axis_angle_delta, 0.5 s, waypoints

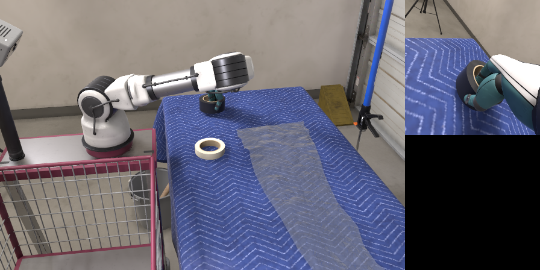R 594 -518 812, 4 2 -100, 84 54 4, 10, tips 18 36 123, 15 64 125, 4 59 125, -12 61 120. Camera -902 -307 1596, 85 -9 -52, -11 -99 -2

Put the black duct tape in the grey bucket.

position: 0.6 0.1 2.5; rotation: 0.56 -0.81 0.15 26.3; gripper: 0.0; thumb: 0.0 3.5 -1.8; index: 0.5 -2.6 -1.1; middle: 0.1 -1.3 -0.7; ring: 0.0 -0.3 0.0
